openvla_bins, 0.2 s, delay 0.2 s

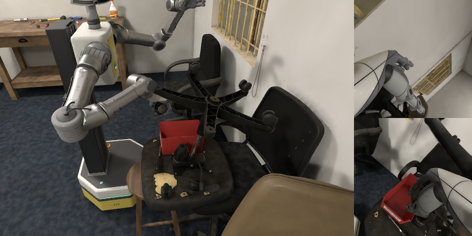R -90 -33 1172, -5 75 66, 93 -20 30, 17, tips 16 33 134, 25 67 135, 6 66 134, -11 71 131. L 78 -625 1219, 0 56 -83, -98 18 12, 104, tips 9 10 133, 25 -112 135, 7 -113 135, -11 -113 131. Camera 1545, 0 -82 -58

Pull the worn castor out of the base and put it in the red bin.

128 128 128 128 128 128 42 129 127 129 128 130 129 128 129 129 128 128 128 128 128 128 128 128 128 255 128 128 128 128 128 128 128 128 128 128 128 128
